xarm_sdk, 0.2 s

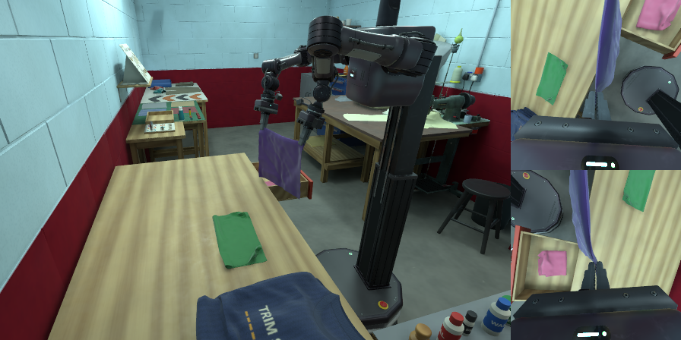R 472 -215 1075, 20 27 -94, 85 43 31, 3. L 345 14 1074, 33 4 -94, -83 -47 -31, 3. Base. Camera 680 1085 1463, -12 -90 -42, -99 13 0
right.set_servo_cartesian([471.6, -215.5, 1075.2, 162.0, -8.4, 119.8])
right.set_gripper_position(22)
left.set_servo_cartesian([345.2, 14.4, 1074.0, -161.6, -7.2, -62.8])
left.set_gripper_position(22)
base.move(0.0, 0.0, 0.0)

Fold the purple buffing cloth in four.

right.set_servo_cartesian([479.8, -210.5, 1060.0, 162.1, -8.4, 120.0])
right.set_gripper_position(44)
left.set_servo_cartesian([353.7, 19.2, 1059.8, -161.7, -7.2, -62.6])
left.set_gripper_position(44)
